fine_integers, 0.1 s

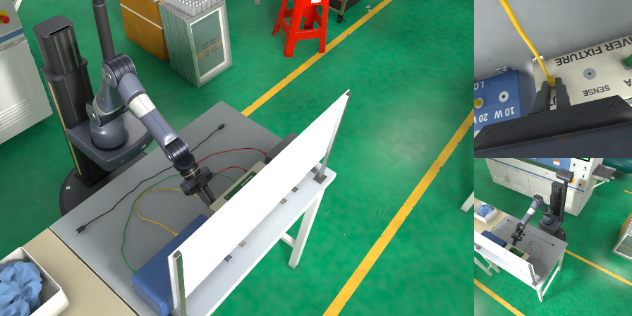R 706 -46 67, 73 -1 -68, 1 100 0, 12. Base. Camera 1277 -707 1345, -38 53 -76, 76 64 6
70562,-4639,6725,60,23164,-48,1199,0,0,0

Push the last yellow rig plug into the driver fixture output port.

70441,-4631,6728,60,23103,-42,0,14,0,0
